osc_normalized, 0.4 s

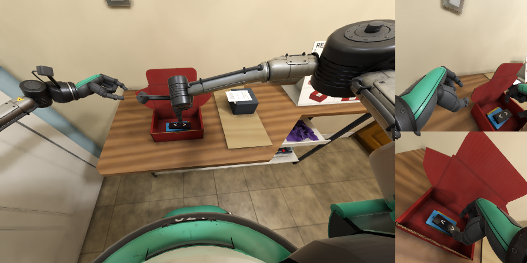R 492 24 926, 1 0 -100, 100 -1 1, 25, tips 15 18 125, 15 72 126, 7 44 65, -11 42 57, -22 41 52. L 570 246 994, 1 -82 -58, -98 11 -17, 18, tips 15 -23 125, 15 -70 126, 6 -44 75, -10 -40 66, -22 -39 59. Base. Head -6 49. Camera 112 -7 1328, 58 -6 -81, -10 -100 1

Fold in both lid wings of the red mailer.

[-0.016, -0.513, 0.110, 0.199, 0.000, 0.000, 0.42, 0.000, 0.006, 0.000, 0.000, 0.000, 0.000, -0.006, 0.000, 0.040, 0.000, -0.010, 0.025, 0.006, -0.009, 0.024, 0.003, -0.001, -0.002, 0.000, 0.000, 0.000, 0.62, 0.000, 0.000, 0.000, 0.000, 0.000, 0.000, 0.000, 0.000, 0.000, 0.000, 0.000, 0.000, 0.000, 0.000, 0.000, 0.000, 0.000, 0.000, 0.000, 0.000]
